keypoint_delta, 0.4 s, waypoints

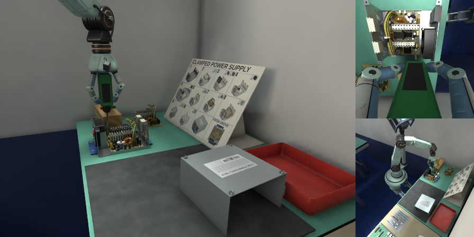R -244 186 774, 1 100 -2, -100 1 9, 40, tips 0 -28 145, 25 16 145, -22 13 145. Base. Camera 330, 0 31 95, 100 -1 0

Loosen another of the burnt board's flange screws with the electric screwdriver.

R500496500485501502515500499t500529486i464479477m533481478 B500500500
